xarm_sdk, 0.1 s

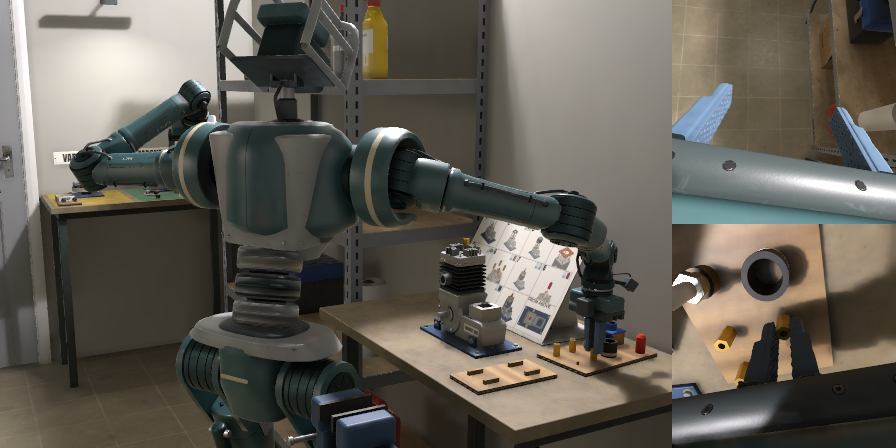R 465 -492 39, 1 0 -100, -46 -89 0, 12. L 339 530 422, 46 49 -74, 72 -69 0, 95. Base. Camera -1178 -864 612, 83 52 -18, 53 -85 -1
right.set_servo_cartesian([465.0, -492.1, 39.4, -179.9, -0.5, -27.1])
right.set_gripper_position(96)
left.set_servo_cartesian([339.3, 529.6, 422.0, -179.7, -42.0, 46.3])
left.set_gripper_position(734)
base.move(0.0, 0.0, 0.0)

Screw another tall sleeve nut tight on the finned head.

right.set_servo_cartesian([465.0, -492.1, 50.4, -179.9, -0.5, -25.1])
right.set_gripper_position(65)
base.move(-0.2, -0.1, 0.0)
